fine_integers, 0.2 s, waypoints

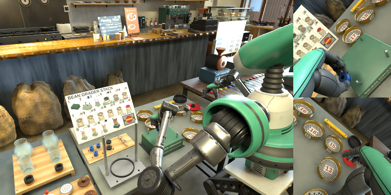R 464 -248 218, 0 0 -100, 100 0 0, 96, tips 15 -12 123, 21 106 124, 4 106 125, -13 107 122, -28 104 102. L 428 180 170, 0 0 -100, -96 26 0, 15, tips 15 -32 124, 24 -59 125, 6 -63 125, -10 -42 56, -22 -42 51. Base. Camera -212 717 790, 73 -51 -45, -56 -83 1
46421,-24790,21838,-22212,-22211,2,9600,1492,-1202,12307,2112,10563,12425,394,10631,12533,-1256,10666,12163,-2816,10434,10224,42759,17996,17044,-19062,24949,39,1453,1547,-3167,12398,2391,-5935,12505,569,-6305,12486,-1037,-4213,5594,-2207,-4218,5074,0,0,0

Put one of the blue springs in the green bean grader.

46433,-24800,21829,-22214,-22209,-5,9600,1492,-1200,12307,2112,10562,12425,393,10631,12533,-1256,10666,12164,-2816,10434,10224,42431,17742,15211,-18992,24857,102,31,1714,-4757,11854,2186,-5110,12245,627,-5487,12213,-1058,-4235,5582,-2168,-4218,5059,-3,-6,-3
